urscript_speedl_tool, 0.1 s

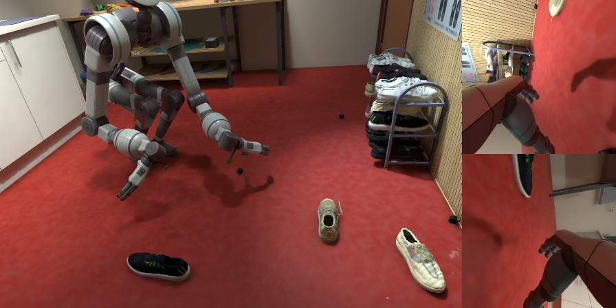R -645 954 1340, -72 67 16, -21 0 -98, 108, tips 21 -6 153, 30 122 155, 5 122 154. L 33 952 1583, 10 67 74, -99 0 13, 108, tips 22 6 154, 30 -122 155, 6 -122 154. Base. Camera 1109, -6 51 86, 99 11 0

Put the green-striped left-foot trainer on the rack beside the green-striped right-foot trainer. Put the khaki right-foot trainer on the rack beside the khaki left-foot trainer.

speedl(in_tool([0.000, 0.000, 0.000, 0.00, 0.00, 0.00]), a=5) # right
rq_move(24) # right
set_thumb([0.000, 0.000, 0.000]) # right
set_index([0.000, 0.000, 0.000]) # right
set_middle([0.000, 0.000, 0.000]) # right
speedl(in_tool([0.000, 0.000, 0.000, 0.00, 0.00, 0.00]), a=5) # left
rq_move(23) # left
set_thumb([0.000, 0.000, 0.000]) # left
set_index([0.000, 0.000, 0.000]) # left
set_middle([0.000, 0.000, 0.000]) # left
set_base([0.024, -0.110, -0.27])
